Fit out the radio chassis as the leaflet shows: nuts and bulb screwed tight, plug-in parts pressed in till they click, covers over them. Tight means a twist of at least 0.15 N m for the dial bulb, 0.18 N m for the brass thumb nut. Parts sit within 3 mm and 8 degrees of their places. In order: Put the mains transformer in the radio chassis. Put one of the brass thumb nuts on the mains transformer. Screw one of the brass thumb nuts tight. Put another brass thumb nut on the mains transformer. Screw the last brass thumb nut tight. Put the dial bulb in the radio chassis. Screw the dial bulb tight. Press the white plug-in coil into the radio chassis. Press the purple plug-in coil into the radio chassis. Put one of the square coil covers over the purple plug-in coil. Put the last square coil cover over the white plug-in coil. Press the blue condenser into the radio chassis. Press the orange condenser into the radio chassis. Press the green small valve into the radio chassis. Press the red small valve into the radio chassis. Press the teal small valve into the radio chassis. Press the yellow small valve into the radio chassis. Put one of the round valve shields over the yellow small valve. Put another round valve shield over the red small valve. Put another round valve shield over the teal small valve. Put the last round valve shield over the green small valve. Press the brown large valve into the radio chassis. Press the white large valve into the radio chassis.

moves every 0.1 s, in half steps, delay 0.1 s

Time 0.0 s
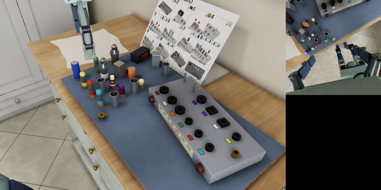C541 R462572388500600501536501407138e397485330

hold
B504501506
B514505520
B526511537
B536515551
B542518560
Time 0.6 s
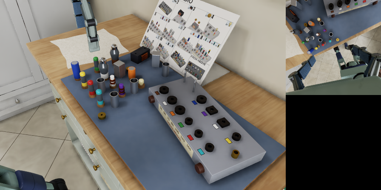C541 R461572407500600501547501412138e403485339

B542518559
B536515552
B526511538
B514506520
hold
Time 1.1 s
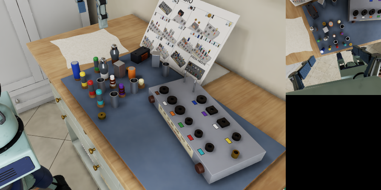C541 R459573429500600500560500420138e412485356

hold
hold
hold
hold
hold
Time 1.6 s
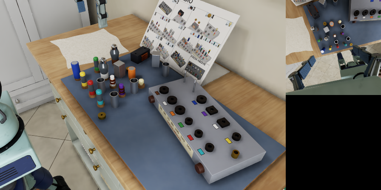C541 R459572428500600501559501419138e412485355

R507510512500498500460
R519524527500496500460
R534544548500496500460
R545556562500494500460
R550564571500492500460
